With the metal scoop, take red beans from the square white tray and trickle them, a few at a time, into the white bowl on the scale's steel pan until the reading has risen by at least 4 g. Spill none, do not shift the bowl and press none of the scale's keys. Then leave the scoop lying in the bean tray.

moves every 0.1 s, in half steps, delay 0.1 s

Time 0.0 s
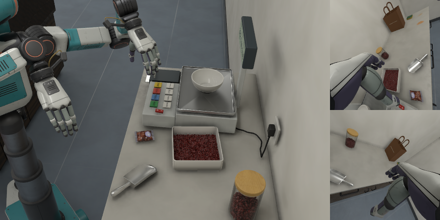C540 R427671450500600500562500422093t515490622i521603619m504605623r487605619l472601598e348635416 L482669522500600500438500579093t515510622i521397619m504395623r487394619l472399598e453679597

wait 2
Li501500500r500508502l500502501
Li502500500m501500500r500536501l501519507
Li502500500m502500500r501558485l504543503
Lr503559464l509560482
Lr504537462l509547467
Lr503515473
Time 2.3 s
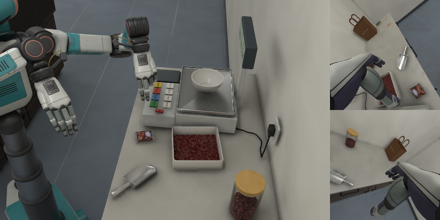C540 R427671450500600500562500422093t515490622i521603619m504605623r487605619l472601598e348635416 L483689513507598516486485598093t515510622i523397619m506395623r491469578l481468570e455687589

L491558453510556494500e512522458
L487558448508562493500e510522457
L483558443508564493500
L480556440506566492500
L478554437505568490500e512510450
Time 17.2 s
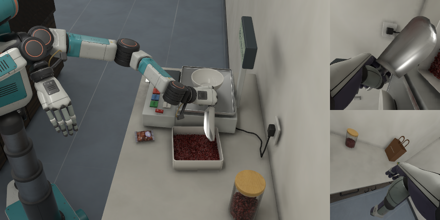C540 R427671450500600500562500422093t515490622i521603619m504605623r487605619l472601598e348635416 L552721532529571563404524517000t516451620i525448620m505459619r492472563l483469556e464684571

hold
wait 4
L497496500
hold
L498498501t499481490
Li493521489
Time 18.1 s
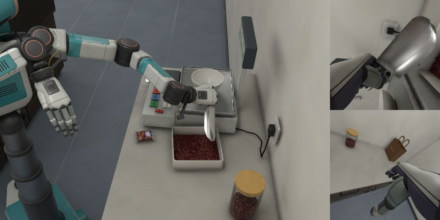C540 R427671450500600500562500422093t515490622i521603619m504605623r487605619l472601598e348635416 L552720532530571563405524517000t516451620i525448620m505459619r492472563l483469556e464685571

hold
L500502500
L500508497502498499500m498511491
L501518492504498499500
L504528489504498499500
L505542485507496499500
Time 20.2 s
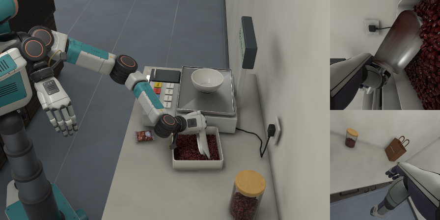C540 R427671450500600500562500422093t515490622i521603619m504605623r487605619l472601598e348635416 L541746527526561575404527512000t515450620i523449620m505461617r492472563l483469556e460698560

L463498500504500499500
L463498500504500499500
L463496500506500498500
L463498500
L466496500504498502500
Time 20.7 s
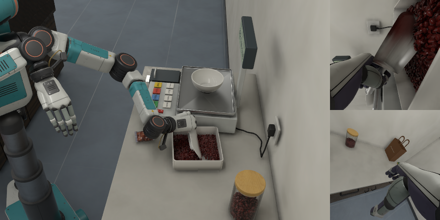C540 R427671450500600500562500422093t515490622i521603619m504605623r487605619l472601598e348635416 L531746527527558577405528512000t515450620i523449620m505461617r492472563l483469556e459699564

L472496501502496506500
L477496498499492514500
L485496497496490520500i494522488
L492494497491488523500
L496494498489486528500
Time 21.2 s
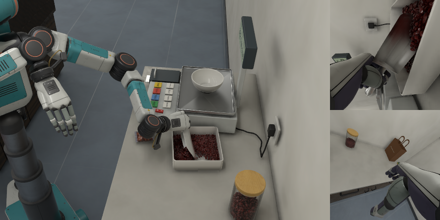C540 R427671450500600500562500422093t515490622i521603619m504605623r487605619l472601598e348635416 L524745527518561578402520507000t515450620i523449620m505461617r492472563l483469556e459699565

L499494498488484529500
L501492502486484530500
L504492505484486530500
L507492505484486530500t504481490
L509492508484486530500
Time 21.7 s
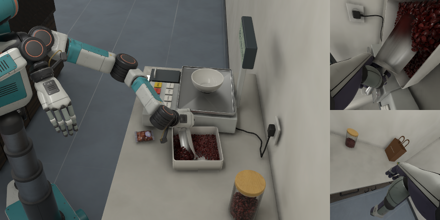C540 R427671450500600500562500422093t515490622i521603619m504605623r487605619l472601598e348635416 L523744527488570570401492491000t515450620i524449620m505462617r492471563l483469556e461697561

L511492509482486528500
L508488509481488524500
L508480509481490521500
L509470508480492520500
L510464505479494515500
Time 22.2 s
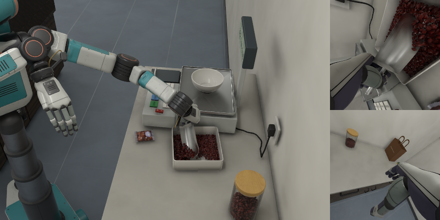C540 R427671450500600500562500422093t515490622i521603619m504605623r487605619l472601598e348635416 L525742529461574555408464483000t515450620i524449620m505462617r492471563l483469556e463694557

L511458506478496511500
L511452509475498508500
L512450511471498506500
L512452511470498505500
L513450512474498504500e505470525
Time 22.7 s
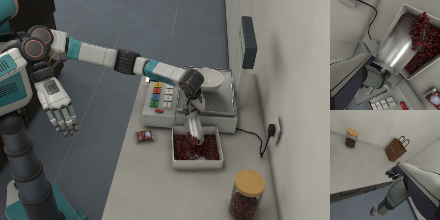C540 R427671449500600500562500422093t515490622i521603619m504605623r487605619l472601598e349635416 L527730530450579536414450490000t515450620i524449620m505462617r492471563l483469556e465688560

R497498503 L513444515479500503500e506472516
L512444514484500503500e505476506
L509450508491500502500e506478500
L507460508m499505496
L504472505
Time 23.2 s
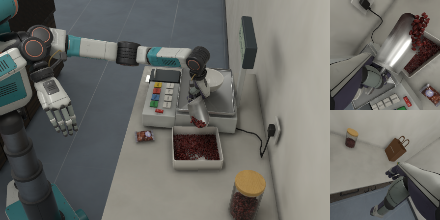C540 R427671449500600500562500422093t515490622i521603619m504605623r487605619l472601598e348635416 L531716532448582521416447499000t515450620i524449620m505462617r492471563l483469556e466681563

L501482502
L499492498
hold
hold
hold
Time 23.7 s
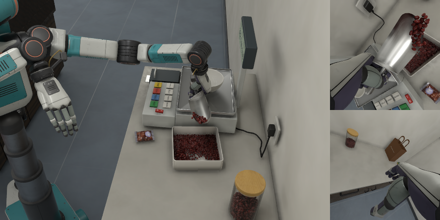C540 R427671450500600500562500422093t515490622i521603619m504605623r487605619l472601598e348635416 L531712533447582522416446499000t515450620i524449620m505461617r492471563l483469556e467679562

L498498501
L500498506497498500500
L499498511
L497496521500496500500
L498496531500492500500
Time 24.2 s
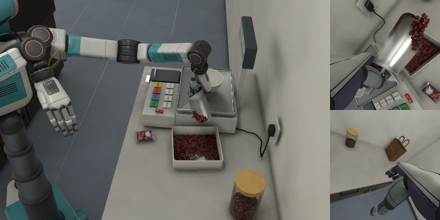C540 R427671450500600500562500422093t515490622i521603619m504605623r487605619l472601598e348635416 L531712534447583520416446498000t515450620i524449620m505461617r492471563l483469556e467679563

L498496541500490500500
L498496552500488500500
L497496564499484498500
L496496572499482498500
L495496580500480500500
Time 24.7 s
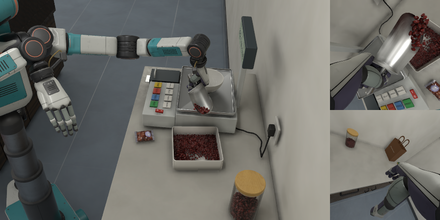C540 R427671450500600500562500422093t515490622i521603619m504605623r487605619l472601598e348635416 L531712546445583515416447489000t515450620i524449620m505461617r492471563l483469556e465678572

L495496586500478500500
L496496590500476500500
L496496590500476500500
L495498589500476500500
L495498586500476500500
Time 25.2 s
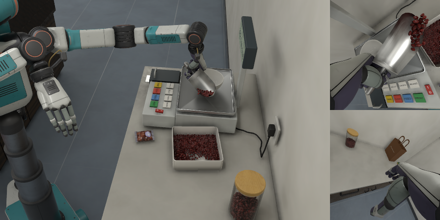C540 R427671450500600500562500422093t515490622i521603619m504605623r487605619l472601598e348635416 L530711570443582503421446471000t515450620i524449620m505461617r492471563l483469556e460672587

L496498585500476500500e485454534
L498500581502478499500e484456527
L499500575503480497500e489468515
L499502569504484499500e497484505
L501502562504488499500
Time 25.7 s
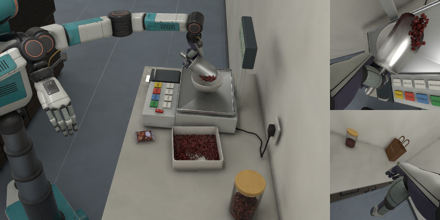C540 R427671450500600500562500422093t515490622i521603619m504605623r487605619l472601598e348635416 L529712592444582491429447454000t515450620i524449620m505462617r492471563l483469556e457662595

L502502554507490499500
L502502546510492497500
L502502536510496497500
Re498500501 L501500528513498497500e497478505
L500500521512500495500e495466507
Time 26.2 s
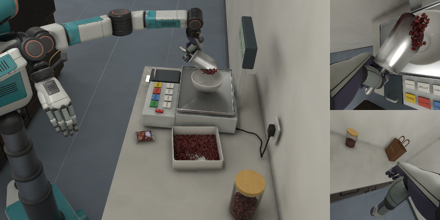C540 R427671449500600500562500422093t515490622i521603619m504605623r487605619l472601598e348635416 L530713607446584492433451444000t515450620i524449620m505462617r492471563l483469556e456662595

L502498511509502495500e494462505
R500500497 L503496503509502495500e498468504
L502498499507500496500
L500496500505500496500
L498496501503500497500
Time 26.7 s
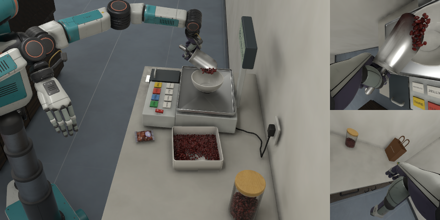C540 R427671449500600500562500422093t515490622i521603619m504605623r487605619l472601598e348635416 L530713610449586500431459440000t515450620i524449620m505462617r492471563l483469556e455654597

L498496501503500497500
L497498497502500496500
L495498497502500496500
L502496506502500496500
L509498511502500496500
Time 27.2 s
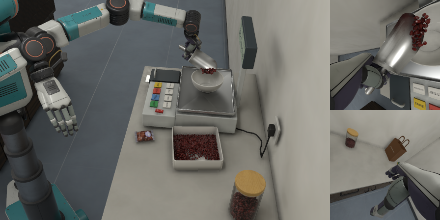C540 R427671450500600500562500422093t515490622i521603619m504605623r487605619l472601598e348635416 L530713610451587503430463439000t515450620i524449620m505462617r492471563l483469556e454649598

L502500499503502497500
L490500488503502497500
L496496498503500495500t505481490
L509496511503500495500
L503498503502500496500
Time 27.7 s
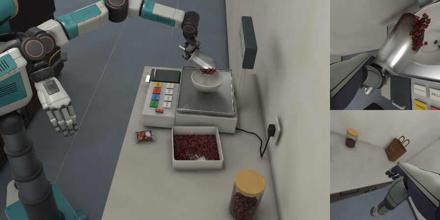C540 R427671450500600500562500422093t515490622i521603619m504605623r487605619l472601598e348635416 L530713610454589506428467439000t515450620i524449620m505462617r492471563l483469556e453646598

L488500489502500496500
L495496497
L508496509503500497500
L503500503503500497500
L489502491503502497500
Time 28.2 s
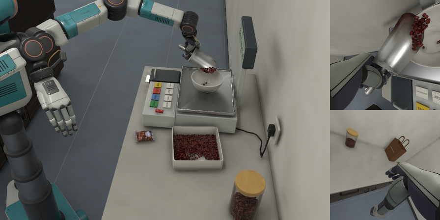C540 R427671449500600500562500422093t515490622i521603619m504605623r487605619l472601598e348635416 L531713611457590508427471438000t515450620i524449620m505462617r492471563l483469556e453645599

L494496500503502495500
R496498498 L506494510
L503500500502500496500
L492502491503500497500
L496496498503500497500
